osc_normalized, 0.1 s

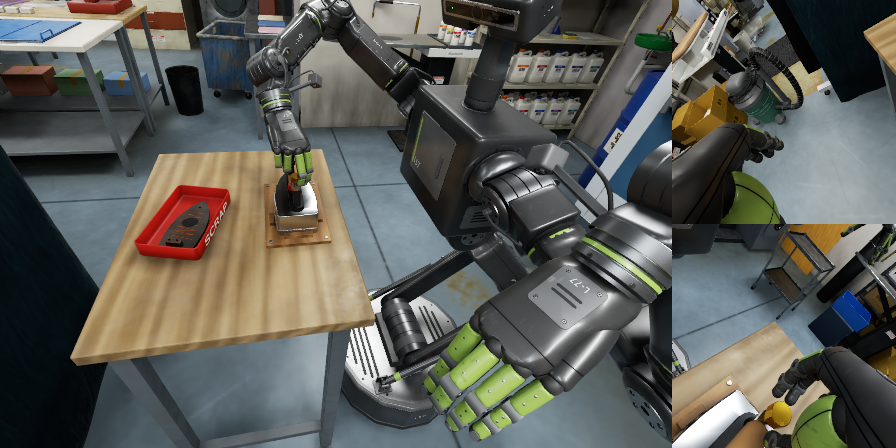R 397 -23 1011, 0 0 -100, -30 95 0, 32, tips 13 23 125, 24 70 126, 6 71 125, -10 42 58, -22 41 52. L 270 479 1099, 1 0 -100, -97 -26 -1, 96, tips 15 12 123, 21 -106 124, 4 -106 125, -13 -107 122, -28 -104 102. Base. Camera 462 596 1406, -20 -73 -65, -98 20 6

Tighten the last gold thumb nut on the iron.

[0.006, 0.001, 0.004, 0.000, 0.000, 0.291, 0.32, 0.000, 0.000, 0.000, 0.000, 0.000, 0.000, 0.000, 0.000, 0.000, 0.000, -0.007, -0.004, 0.005, -0.008, 0.025, 0.000, 0.000, 0.000, 0.000, 0.000, 0.000, -1.00, 0.000, 0.000, 0.000, 0.000, 0.000, 0.000, 0.000, 0.000, 0.000, 0.000, 0.000, 0.000, 0.000, 0.000, 0.000, 0.000, 0.000, 0.000]
